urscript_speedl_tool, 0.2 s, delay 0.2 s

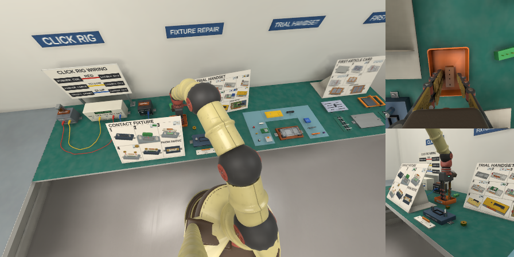R -93 907 597, 0 100 -1, -14 1 99, 39. Base. Camera 939, 0 87 50, 100 0 0

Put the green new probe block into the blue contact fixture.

speedl(in_tool([0.006, 0.006, -0.088, 0.02, 0.00, 0.68]), a=5)
rq_move(179)
set_base([0.000, 0.000, 0.00])
